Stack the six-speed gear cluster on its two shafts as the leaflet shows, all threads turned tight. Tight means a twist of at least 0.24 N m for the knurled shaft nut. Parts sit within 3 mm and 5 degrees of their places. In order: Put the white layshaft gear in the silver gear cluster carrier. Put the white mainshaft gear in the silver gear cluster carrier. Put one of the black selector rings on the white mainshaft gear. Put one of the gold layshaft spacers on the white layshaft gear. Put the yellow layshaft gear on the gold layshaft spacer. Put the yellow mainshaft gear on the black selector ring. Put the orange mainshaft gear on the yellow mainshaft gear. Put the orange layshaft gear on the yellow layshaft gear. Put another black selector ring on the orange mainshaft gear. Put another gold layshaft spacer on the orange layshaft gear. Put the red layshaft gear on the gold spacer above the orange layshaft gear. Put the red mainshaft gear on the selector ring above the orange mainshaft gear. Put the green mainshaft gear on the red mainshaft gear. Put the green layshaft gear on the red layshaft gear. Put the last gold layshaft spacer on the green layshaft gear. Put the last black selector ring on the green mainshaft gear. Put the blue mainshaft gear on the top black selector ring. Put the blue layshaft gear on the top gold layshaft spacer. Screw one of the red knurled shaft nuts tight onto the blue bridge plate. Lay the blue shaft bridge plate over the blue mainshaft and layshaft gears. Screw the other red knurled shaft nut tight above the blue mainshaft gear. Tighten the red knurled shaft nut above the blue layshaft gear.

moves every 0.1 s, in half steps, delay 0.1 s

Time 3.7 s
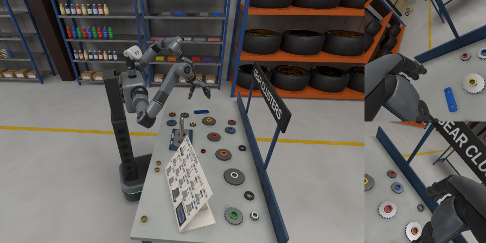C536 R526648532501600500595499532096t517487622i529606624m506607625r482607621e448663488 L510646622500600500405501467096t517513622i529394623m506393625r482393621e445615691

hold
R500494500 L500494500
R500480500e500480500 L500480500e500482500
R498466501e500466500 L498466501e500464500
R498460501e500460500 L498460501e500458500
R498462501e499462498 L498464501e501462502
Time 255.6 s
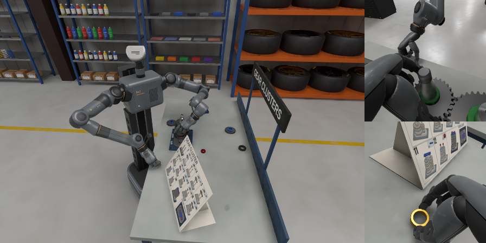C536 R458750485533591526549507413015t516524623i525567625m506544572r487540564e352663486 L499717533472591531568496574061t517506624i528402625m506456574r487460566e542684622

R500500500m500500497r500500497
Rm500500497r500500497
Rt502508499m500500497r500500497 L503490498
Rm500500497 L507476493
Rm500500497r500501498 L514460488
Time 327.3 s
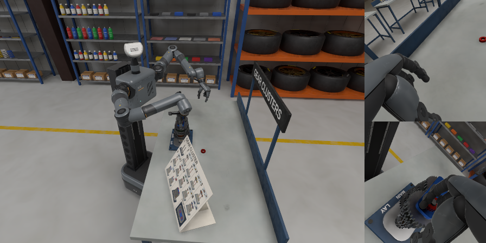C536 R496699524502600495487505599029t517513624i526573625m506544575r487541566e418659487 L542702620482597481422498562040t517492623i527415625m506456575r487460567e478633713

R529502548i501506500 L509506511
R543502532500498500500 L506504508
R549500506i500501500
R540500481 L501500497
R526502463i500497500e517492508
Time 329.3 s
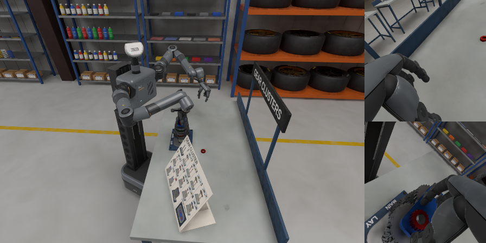C536 R499699536499600500485500599033t517513624i527580625m506544575r487541566e423660488 L544703622482597481422498562040t517492623i527415625m506456575r487460567e477633713

hold
hold
L500500500
Rt500505500i500495500
hold
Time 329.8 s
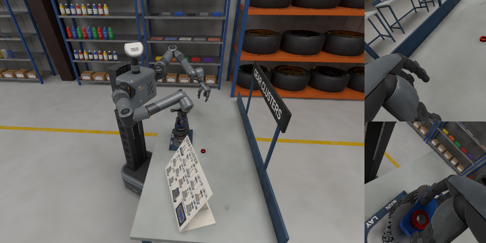C536 R499699536499600500485500599033t517513624i527580625m506544575r487541566e423660488 L543703622482597481422498562040t517492623i527415625m506456575r487460567e477633713

R499498498t500505500i500495500
Rt500504500i500495500
Rt500504500i500495500
Ri500495500
R500502500t500504500i500495500
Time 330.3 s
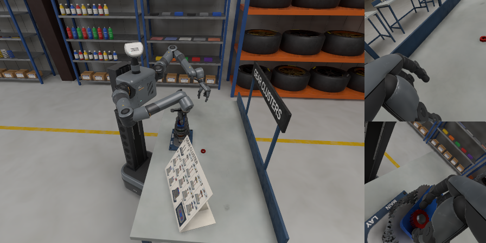C536 R499699535499600500485500599021t517520624i526571625m506544575r487541566e422660488 L543703622482597481422498562040t517492623i527415625m506456575r487460567e477633713

Rt500504500i500495500
Rt500499500i500498500
Rt501513497i499488496m500500499r500500499
Rt502527492i498475490m500500497r500500497
Rt504537486i497466484
R500500500500514500500i497468485m500500497r500500497
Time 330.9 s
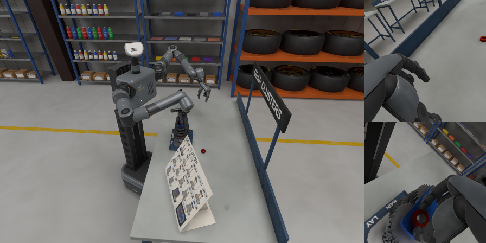C536 R499699535499600500485500599016t516523623i525567624m506544573r487541565e422660488 L543703622482597481422498562040t517492623i527415625m506456575r487460567e477633713

R502500499500538500500i497466484m500500497r500500497
R502498499499552498500t507535487m500500497
R502500499499556498500m500500497r500500497
R504500499502550499500e455482487
R506500498502538499500t514534487m500500497r500501497
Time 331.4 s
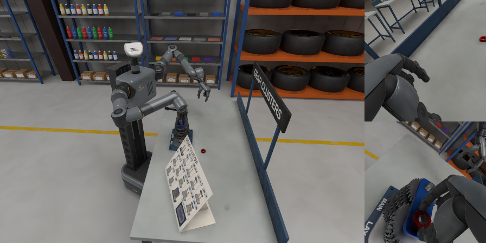C536 R498699535499600499524501597013t509525622i525566624m506544568r487541560e414659485 L543703622482597481422498562040t517492623i527415625m506456575r487460567e477633713

R505500497500522500500
R505500497500510500500t515535487m500500497r500501498
hold
Rt516535487m500501498r500501498
hold
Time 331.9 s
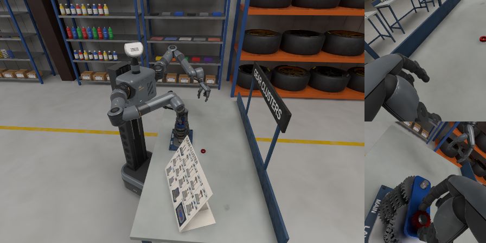C536 R498699535499600499536501593014t509525622i525566624m506544565r487542557e409657484 L543703622482597481422498562040t517492623i527415625m506456575r487460567e477633713

R506500498502510499500
R506500498502524499500
R506500498500538500500t516536486
R505500497500552500500
R505502497499560498500
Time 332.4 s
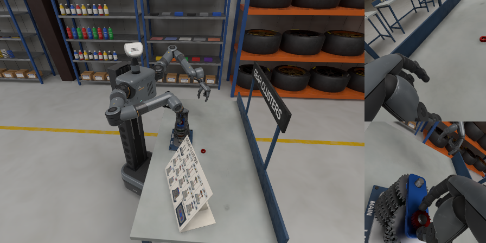C536 R498699535499600500554501584015t511524623i525566624m506545564r486543556e406656483 L543703622482597481422498562040t517492623i527415625m506456575r487460567e477633713

R504502495499562498500
R506502491501562497500
R505512489500562500500t502528489i498472486
R507510488500550500500
R506510487500528500500
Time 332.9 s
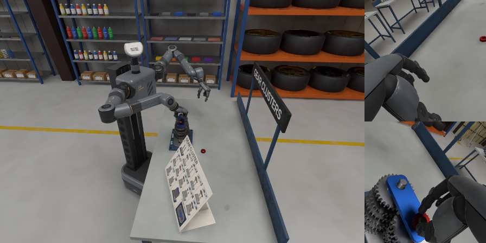C536 R498698536499600500589501545006t513530622i525561623m506545564r486543556e398651483 L543703622482597481422498562040t517492623i527415625m506456575r487460567e477633713

R506510484
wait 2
R505508482t508525491i498477489r500500501
R506504484t507509498i500493497m500499505r500499505
R508496483t504489501i501512501m500498508r500500507
R506488484t504482502i502520502m500500506r500498508
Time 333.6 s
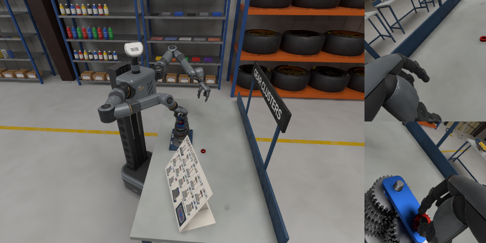C536 R498698536499600501592500539006t513530622i525561623m506544566r487542559e397651483 L543703622482596481422498562040t517492623i527415625m506456575r487460567e477633713

R503480491t502480502i502521502m500501506r500498506
R500474500t501489501i501511501m500500504
R497482502i500502500
Rr500500501
Rm500500501 L500500500
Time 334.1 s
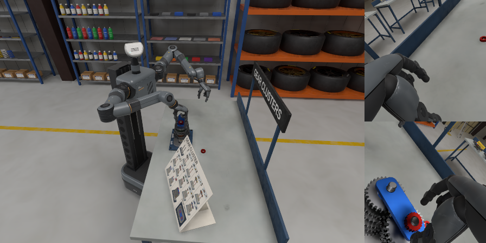C536 R498693534500600500593500538034t517512624i527581625m506543574r487540566e396649483 L543703622482597481422498562040t517492623i527415625m506456575r487460567e477633713

hold
hold
hold
R498500501
L500500500
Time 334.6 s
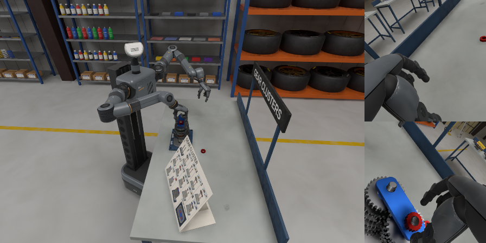C536 R498693534499600500593501538033t517512624i527580625m506543575r487540567e396649483 L543703622482597481422498562040t517492623i527415625m506456575r487460567e477633713

R500506500
R501518502
R501526502
R501526502
R499520503
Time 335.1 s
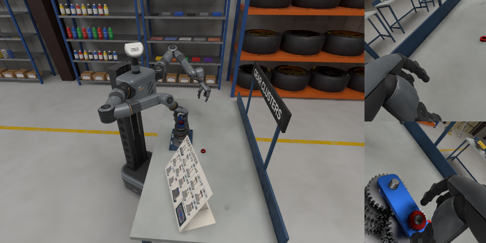C536 R499698534499600500593501538033t517512624i527580625m506543575r487540567e397651483 L543703622482597481422498562040t517492623i527415625m506456575r487460567e477633713

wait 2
R500500500
hold
Rt500505500i499495500
R501498497
Ri499495500
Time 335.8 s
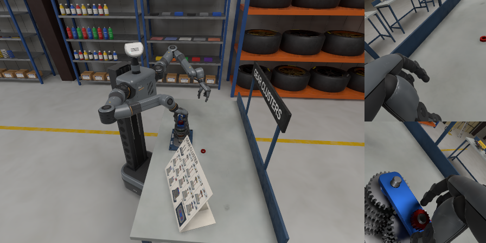C536 R499699535499600500593501538030t517514624i526578625m506543575r487540567e397652483 L543703622482597481422498562040t517492623i527415625m506456575r487460567e477633713

Rt500504500i499494500
R500500500t500504500i499494500
Rt500504500i499494500
Rt500504500i499494500
Rt500505500i500498500
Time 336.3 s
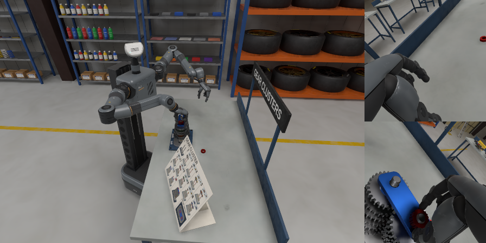C536 R499699534500600500593500538020t517520624i526569626m506543575r487540567e397652483 L543703622482597481422498562040t517492623i527415625m506456575r487460567e477633713

R500502500t500501499i500497499
Rt502514497i499484495m500500498r500500498e500494500
Rt503528492i498471489m500500497r500500497
Rt504537487i497464483
R499498498500508500500m500500497r500500497
R499498496500522500500t505537486i497465483m500500497r500500497
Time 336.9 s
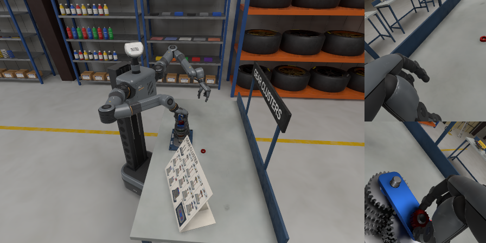C536 R499699535499600500593501538016t516522623i525566625m506544572r487540564e397651483 L543703622482597481422498562040t517492623i527415625m506456575r487460567e477632713

R499500496499538498500m500500497r500500497
R499500496497548499500t508536486m500500497r500500497
R499498496500542500500
R501498494500522500500t511535487m500500497r500501497
hold
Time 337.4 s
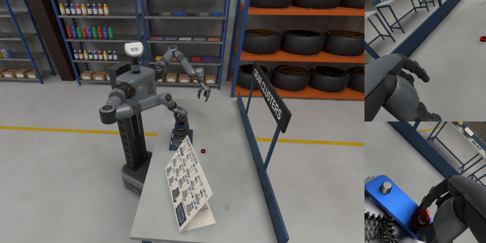C536 R499699535500600500600500506014t510524622i525566625m506544568r487540560e398653483 L543703622482597481422498562040t517492623i527415625m506456575r487460567e477632713

Rt513535487m500500497r500501498
hold
R498500497500508500500t514536487m500501498r500501499
R499500498500522500500
R497500499498532501500
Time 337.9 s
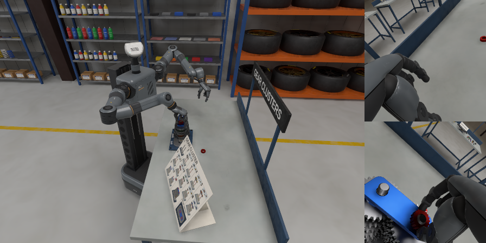C536 R499699535500600500600500502014t510524623i525566625m506544564r487542557e398653483 L543703622482597481422498562040t517492623i527415625m506456575r487460567e477632713

R497500499498534501500t515536486i497465482r500501499
R497500499500528500500
Rt518535486
R498504497500506500500
Rt509531487i498468483
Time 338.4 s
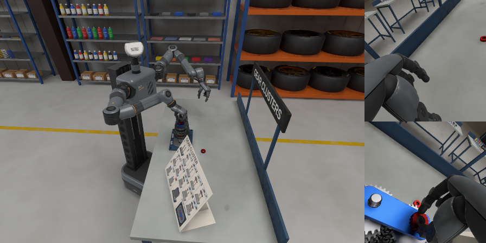C536 R499698535500600500598500479006t512530622i525561623m506545564r486543556e402654483 L543703622482597481422498562040t517492623i527415625m506456575r487460567e477632713

hold
R496510498t508528489i497472486r500500501
R494508499499500503500t507512497i499489495m500499504r500499505
R494504499t505492502i501509501m500500506r500496507
R494502499t504485502i502516501m500498508r500499507
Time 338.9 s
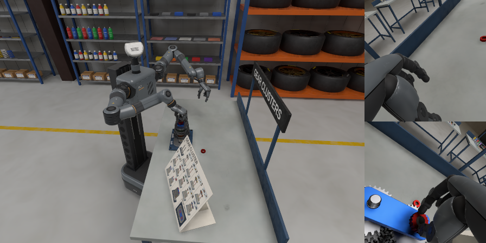C536 R499698535501600500597499478006t511530622i525561624m506544565r486543558e402654483 L544703622482596481422498562040t517492623i527415625m506456575r487460567e477632713

R497500499t505482502i502518502m500500507r500500506
R498500501t504482501i502514501m500500505r500500504
R501496502t502494500i501504500
Rt500501500i500499500
R500498500500476500500e486490500
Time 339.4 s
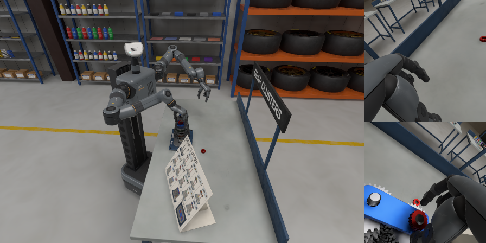C536 R498697535499600500597501478033t518512624i527580625m506544574r487540566e402654483 L543703622482597481422498562040t517492623i527415625m506456575r487460567e477632713

R500500500501434502500
R503500501503410501500
R503498501502404499500
R503498501502420496500
R503504501505458497500
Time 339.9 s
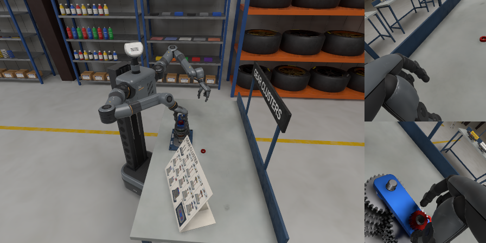C536 R498697535499600499593501536029t517515624i526577625m506544575r487540567e397651483 L543703622482597481422498562040t517492623i527415625m506456575r487460567e477632713

R501508497505488497500
R498508497504498495500
R496508498504500495500
hold
hold
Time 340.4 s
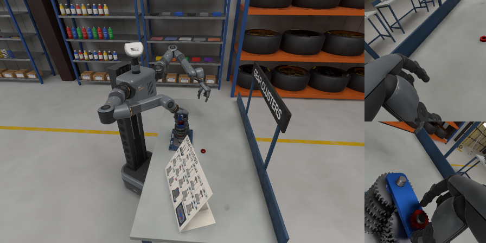C536 R499699535503600503584496553029t517515624i526577625m506544575r487540567e396652483 L543703622482597481422498562040t517492623i527415625m506456575r487460567e477632713

hold
Rt500505500i500495500
hold
Rt500505500i500494500
Rt500504500i500494500
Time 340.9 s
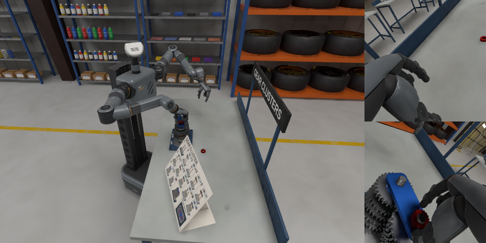C536 R499699535503600503584496553024t517518624i526574625m506544575r487540567e396652483 L543703622482597481422498562040t517492623i527415625m506456575r487460567e477632713

Rt500504500i500494500
Rt500501500i500494500
Rt500504499i500495499
Rt501519495i498482494m500500498r500500498
Rt503532489i498471487m500500497r500500497
Rt504537486i497466483m500500497
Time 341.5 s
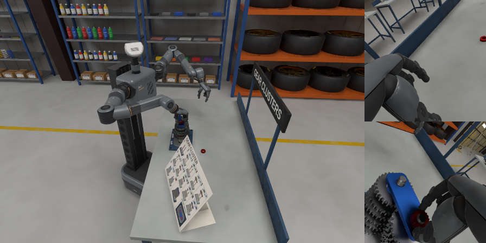C536 R499699535503600503584496553017t516522623i525567625m506544574r487540566e396652483 L543703622482597481422498562040t517492623i527415625m506456575r487460567e477632713

Rm500500497r500500497
R502500499t506536486i497465483m500500497r500500497
Rm500500497r500500497
Rt507536486m500500497r500500497
R502502499
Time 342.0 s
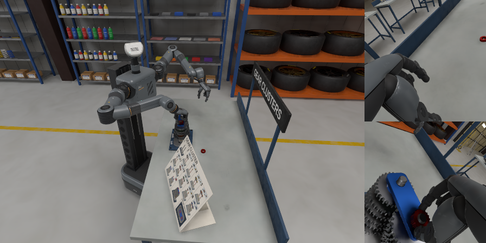C536 R499699535503600503585496553015t515524623i525566625m506544569r487540561e396652483 L543703622482597481422498562040t517492623i527415625m506456575r487460567e477632713

Rm500500497r500501497
hold
Rm500500497
R502502499500504500500m500501498r500501499
R502502499500516500500
R501502497500526500500e494490502
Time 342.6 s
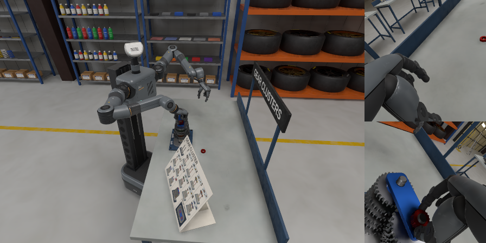C536 R499699535503600503585496552015t515524623i525566625m506544564r487541557e395652483 L543703622482597481422498562040t517492623i527415625m506456575r487460567e477632713

R501502497500530500500
R502502496500526500500
R502500496500514500500t512536486r500501499
R501500494500506500500
Rt515536486
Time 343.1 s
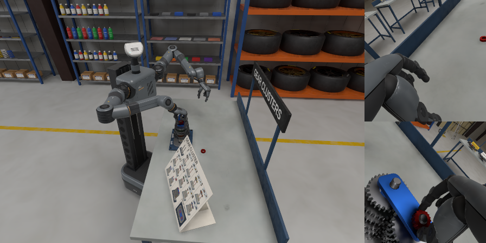C536 R498700535504600503594496534014t510524623i525566625m506545564r487542557e394651483 L543703622482597481422498562040t517492623i527415625m506456575r487460567e477633713

hold
R504502495500506500500
R503502493500514500500
R501502494500520500500t516537486
R503502493498524501500
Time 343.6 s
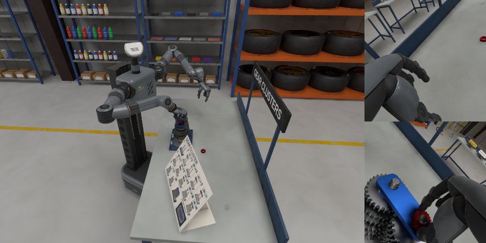C536 R498700535504600503595496530015t510524623i525566625m506545564r486543556e394651483 L543703622482597481422498562040t517492623i527415625m506456575r487460567e477633713

R503502491498520501500
R503502491500512500500
hold
hold
Rt507523493i498478491 L502508477t500497500i499504500
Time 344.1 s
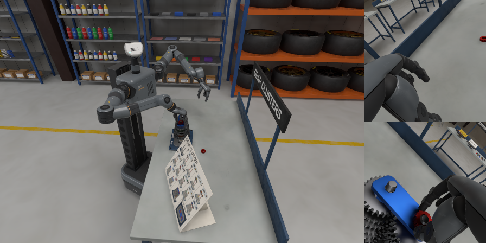C536 R498700536504600502598496519015t516524623i525565625m506545564r486543556e394652483 L543703622482597481422498562040t517492623i527415625m506456575r487460567e477633713

R502500489t501504499i499496499 L502514456502504499500t500496500
Rt500499500i500501500 L502522434503510498500i499504500
Rt500499500i500501500 L502526420504516495500t501500500i500501500
R501500490t500499500i500501500 L500528409504520495500t501496500i500506500m500500499r500500499
R499498496t500498500i500501500 L499530405503522493500t500502500i500501500m500500501r500499500
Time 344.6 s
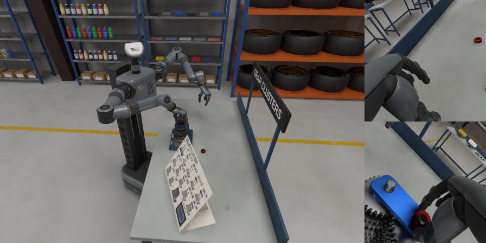C536 R498699535504600502598496518019t516521623i525568625m506545564r486543556e394652483 L543707609483597484426498568035t517489623i527419625m506456575r487460567e489636708

R497484499t501494500i501506500m500499503r500499503 L498530403503522493500t500496500i500505499m500500499r500500499
R498466501t501492500i501511499m500499507r500498506 L498530403503524493500t499500500i500498500m500500501r500500501
R501452497t501494500m500499507r500498507 L498530403503524491500e563530429
R498446489i500504500m500500506r500499506 L498530403503524491500e558528421
R487446477m500500504r500499505 L498532403502524492500e549528419
